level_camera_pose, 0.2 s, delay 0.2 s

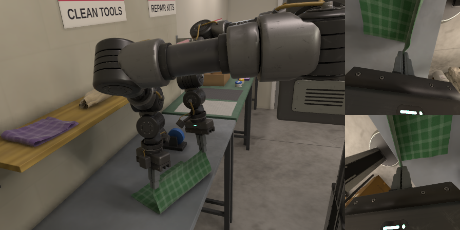R 82 525 893, 11 98 -15, -74 18 65, 2. L -99 525 687, -4 99 -11, 75 -4 -66, 2. Base. Camera 637, -3 38 92, 100 8 0
R521631473511598485426518565002 L475631422496599489575496434002 B500500500

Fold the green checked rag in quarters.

R515634478512598485427519565000 L469634427493599487575496434000
